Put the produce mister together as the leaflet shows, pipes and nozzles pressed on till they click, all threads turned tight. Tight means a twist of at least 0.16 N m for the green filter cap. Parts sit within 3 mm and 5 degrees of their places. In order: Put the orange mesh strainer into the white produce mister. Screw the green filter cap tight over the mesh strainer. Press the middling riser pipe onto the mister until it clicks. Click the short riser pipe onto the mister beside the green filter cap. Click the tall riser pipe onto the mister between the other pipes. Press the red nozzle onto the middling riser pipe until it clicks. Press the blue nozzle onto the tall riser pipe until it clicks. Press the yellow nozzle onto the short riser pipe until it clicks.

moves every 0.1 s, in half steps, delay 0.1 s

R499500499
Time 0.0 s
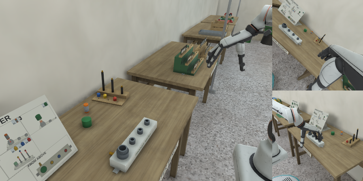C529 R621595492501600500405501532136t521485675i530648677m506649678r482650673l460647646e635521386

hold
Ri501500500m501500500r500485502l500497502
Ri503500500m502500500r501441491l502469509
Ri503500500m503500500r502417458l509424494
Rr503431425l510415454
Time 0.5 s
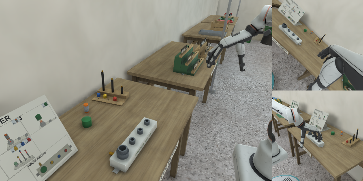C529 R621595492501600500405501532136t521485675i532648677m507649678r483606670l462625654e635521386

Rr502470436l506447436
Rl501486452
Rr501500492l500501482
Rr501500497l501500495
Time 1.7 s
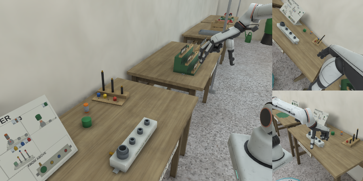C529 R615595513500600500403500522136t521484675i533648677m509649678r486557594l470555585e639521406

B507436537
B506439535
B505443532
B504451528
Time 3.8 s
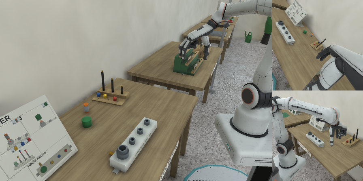C529 R589597533501600500400501505107t522502677i534628678m509632678r486557594l470556585e642520436

R434522416t500512500i500488500m500488500
R430522420t500511500i500488500m500488500
R425526423t500510500i500488500m500488500
R423526427t500510500i500488500m500488500
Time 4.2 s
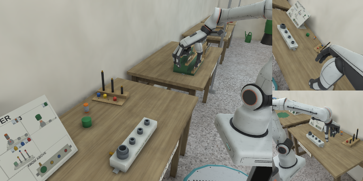C529 R575602515502600501400502505076t522517677i534612678m509616678r486557594l470556585e647522425

R422526430t500509500i500489500m500488500
R419528436t500509500i500495500m500488500
R414530439499500503500t500510500i500496500m500495500
R411532443t500499500
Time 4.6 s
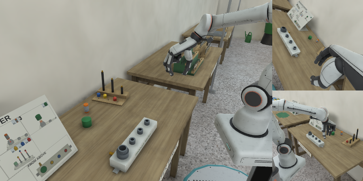C529 R560608502502600501400502505052t522527677i534599678m509602678r486557594l470556585e653522425

R411530448t501510498i499492499m500494498r500501498l500500498
R407530452t500501500i500499500m500498500r499500500l501500500
R406532458501502506500t500506499i500498499m500497499r499500500l500500499
R403534464t501517496i499494498m500492498r500500497l500500497
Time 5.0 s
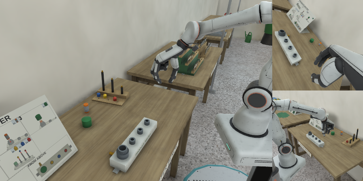C529 R538615489502600500400502505036t522537676i533593678m509595677r486557593l470556584e650521434

R401532470503502505500t499500500i500502500m500501500r500500501l500500501
R399532473503502505500r500500501
R399532478502504508500m500506502r500500502
R399532485502504508500t500497501
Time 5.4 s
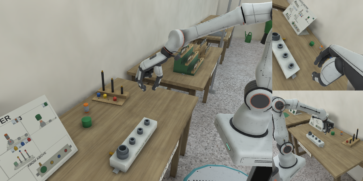C529 R520622482501600502400501506029t522543675i533593677m509593677r486557593l470555584e636520442

R396532489504504507500
R395532494
R395532499504502507500
R397532507504504507500
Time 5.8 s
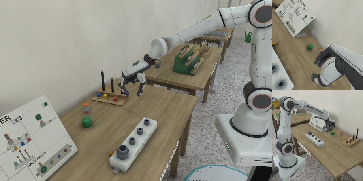C529 R495629479499600504400499509039t521536676i534596678m509597678r486557594l470556585e618523448

R399532510506504506500
R398532516506504506500
R398530520504504507500
R400530526
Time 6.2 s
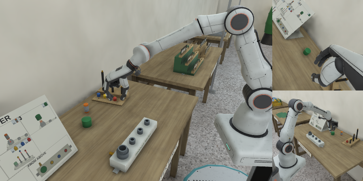C529 R473637481497600507401497512039t521536676i534596678m509597678r486557594l470556585e599531452

R402530530504502507500
R403530536506504506500
R402530539
R405530544503502505500
